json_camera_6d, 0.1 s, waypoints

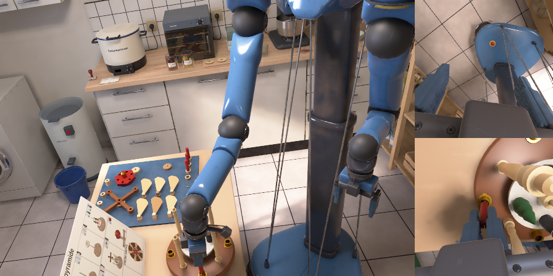R -28 372 1055, 4 82 57, -11 -56 82, 12. L 451 205 1058, 13 81 57, -75 -29 59, 94. Base. Camera 1008, -14 -81 -57
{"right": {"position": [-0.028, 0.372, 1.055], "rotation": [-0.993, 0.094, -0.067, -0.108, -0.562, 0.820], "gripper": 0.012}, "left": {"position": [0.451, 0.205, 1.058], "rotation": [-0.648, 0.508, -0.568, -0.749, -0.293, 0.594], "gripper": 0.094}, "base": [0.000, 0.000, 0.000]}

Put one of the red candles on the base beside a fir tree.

{"right": {"position": [-0.025, 0.387, 1.065], "rotation": [-0.993, 0.094, -0.067, -0.108, -0.561, 0.821], "gripper": 0.000}, "left": {"position": [0.451, 0.206, 1.058], "rotation": [-0.648, 0.508, -0.567, -0.749, -0.293, 0.594], "gripper": 0.094}, "base": [0.000, 0.000, 0.001]}
